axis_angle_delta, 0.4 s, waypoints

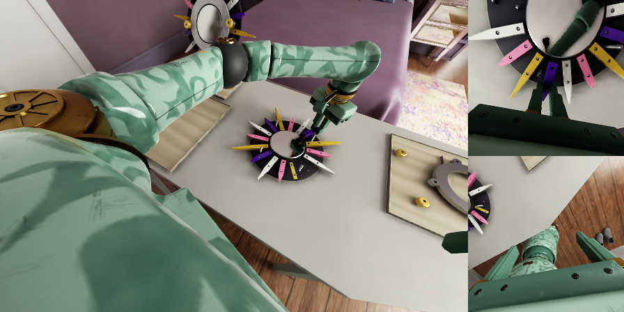R 384 -155 256, 0 0 -100, 0 -100 0, 110. L 645 146 44, -1 0 -100, 27 96 -1, 13. Base. Head 48 57. Camera 193 52 455, 36 40 -84, 74 -67 0

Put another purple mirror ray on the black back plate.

right position: 0.0 0.0 0.0
left position: -0.1 0.1 -1.9; rotation: 0.24 -0.96 -0.11 0.1; gripper: 0.0
base: 0.0 0.0 0.0
